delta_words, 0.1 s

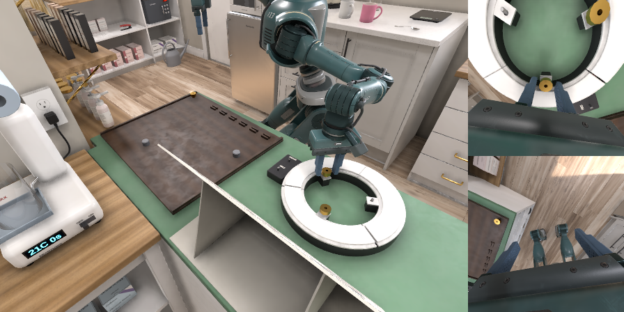R -154 325 1251, 0 100 0, 11 0 99, 110. L 222 505 516, 0 100 -1, -100 0 -7, 36. Base. Camera 559, -3 65 76, 100 5 0

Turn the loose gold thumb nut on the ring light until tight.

R right 0 L right 0 ccw 30 B500500500
